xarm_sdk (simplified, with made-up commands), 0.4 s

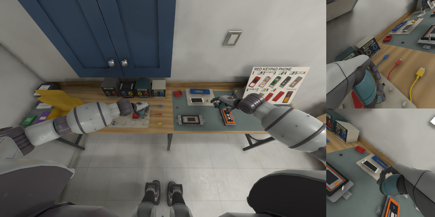R 560 -386 96, -1 0 -100, 98 17 -1, 0, tips 44 96 117, 40 136 150, 7 50 80. L 547 155 23, -4 -8 -100, -93 37 1, 6, tips 24 -40 133, 26 -77 135, 9 -54 93. Base. Head 2 56. Camera 110 2 758, 56 2 -83, 3 -100 0
right.set_servo_cartesian([560.2, -386.2, 95.6, -179.6, -0.3, 100.0])
right.set_gripper_position(0)
right.move_thumb(44.2, 95.9, 116.9)
right.move_index(40.3, 136.1, 149.6)
right.move_middle(7.3, 49.7, 80.2)
left.set_servo_cartesian([547.4, 154.7, 22.9, 179.5, -5.2, -111.5])
left.set_gripper_position(40)
left.move_thumb(24.0, -39.7, 133.2)
left.move_index(26.4, -77.1, 135.5)
left.move_middle(8.7, -54.3, 92.9)
base.move(0.0, 0.0, 0.0)
head.move(2.0, 56.0)

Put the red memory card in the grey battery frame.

right.set_servo_cartesian([560.4, -386.1, 95.8, -179.6, -0.3, 100.0])
right.set_gripper_position(3)
right.move_thumb(44.2, 95.8, 116.9)
right.move_index(40.5, 135.2, 149.8)
right.move_middle(7.3, 49.7, 80.1)
left.set_servo_cartesian([546.3, 151.5, 5.2, 179.6, -5.2, -111.1])
left.set_gripper_position(37)
left.move_thumb(24.0, -40.2, 133.1)
left.move_index(26.4, -77.2, 135.4)
left.move_middle(8.7, -53.8, 92.6)
base.move(0.0, -0.2, 0.0)
head.move(1.8, 56.0)
